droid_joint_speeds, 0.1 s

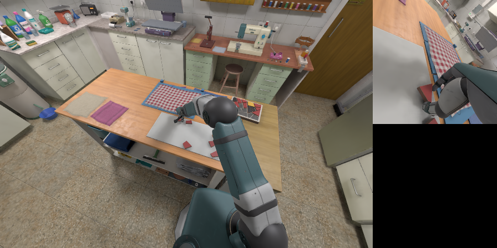R joints -39 55 85 2 -7, 575 437 24, 7 -4 -100, 71 71 2, 18, tips 15 24 124, 15 70 126, 7 43 74. Torso joints 709. Base. Head 19 53. Camera 10 198 772, 57 20 -80, 33 -94 0

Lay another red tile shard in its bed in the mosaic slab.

[0.02, -0.05, 0.05, 0.01, 0.24, 0.82, 0.000, 0.000, 0.000, 0.000, 0.000, 0.000, 0.000, 0.000, 0.000, 0.000, 0.000, 0.000, 0.00, 0.00, 0.00]
